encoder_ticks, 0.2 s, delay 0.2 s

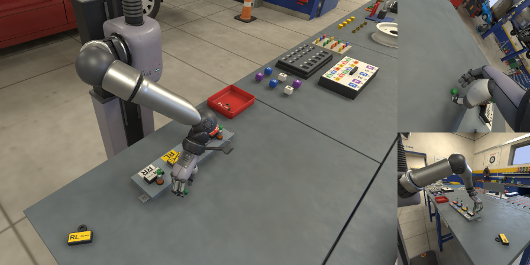R joints 121 31 41 96 88 84 -44, 522 -214 879, 0 0 -100, 16 -99 0, 28, tips 12 18 105, 20 60 105, 6 58 105, -8 34 51. Torso joints 714. Base. Camera 852 -548 1524, -49 55 -68, 72 69 4
3423,2396,2512,3138,3051,2998,1551,28,12,18,105,20,60,105,6,58,105,-8,34,51,714,0,0,2048

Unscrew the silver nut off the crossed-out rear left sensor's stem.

3371,2313,2550,2872,3310,3212,1784,28,13,19,105,20,60,106,6,60,105,-8,34,55,714,0,0,2048
